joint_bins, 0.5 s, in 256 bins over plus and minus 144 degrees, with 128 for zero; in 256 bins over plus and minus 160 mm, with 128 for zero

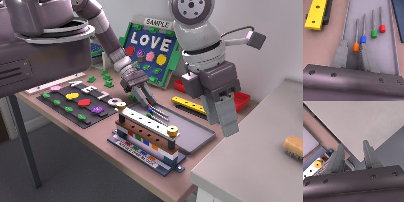R joints 57 16 38 127 -1 -20 155, 227 -440 983, 19 -28 -94, -52 -84 15, 42. L joints -11 72 62 20 -103 -55 -147, 437 -66 803, -6 -80 -59, -100 8 0, 28. Torso joints 823. Base. Camera -152 -597 1239, 66 58 -48, 66 -75 1

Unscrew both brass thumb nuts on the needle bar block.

127 128 128 128 129 129 127 114 128 123 131 130 128 129 128 83 128 128 128 128
